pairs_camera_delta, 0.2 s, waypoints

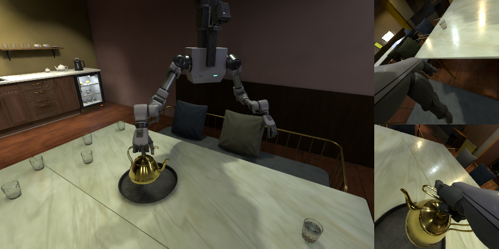R -208 152 982, 6 85 52, 4 52 -85, 0, tips 54 100 78, 21 37 66, 5 43 76, -11 36 57, -29 51 77. L 599 68 1436, -1 91 41, -29 -39 87, 96, tips 15 12 123, 26 -105 124, 5 -106 125, -16 -106 122, -40 -102 103. Base. Camera 792, 1 -91 -41

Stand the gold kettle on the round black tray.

R: position x=+0 y=-3 z=-3 rotation rx=-0.2 ry=-0.1 rz=+0.2 thumb thumb_x=+0 thumb_y=+0 thumb_z=+0 index index_x=+0 index_y=+0 index_z=-2 middle middle_x=+0 middle_y=+1 middle_z=-2 ring ring_x=+0 ring_y=+0 ring_z=-1 little little_x=+0 little_y=+0 little_z=+0 | L: position x=+0 y=+0 z=-1 rotation rx=-0.1 ry=+0.0 rz=+0.0 | base forward=+0 left=+0 turn_left=+0.0
